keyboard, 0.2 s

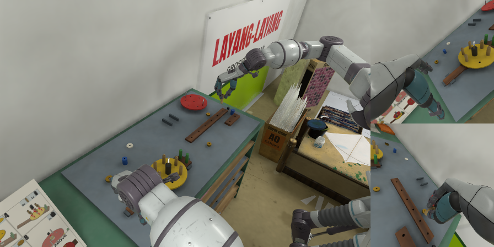R 259 678 1112, -5 100 0, -99 -5 14, 4, tips 21 44 153, 34 68 155, 9 69 155. L -126 676 424, 1 100 0, 65 0 -76, 119, tips 21 14 152, 34 -129 154, 9 -130 155. Base. Camera 1677, 4 63 78, 100 -7 0

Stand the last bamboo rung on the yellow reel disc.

R> a22 r3 s43 x4 index 0 -1 0
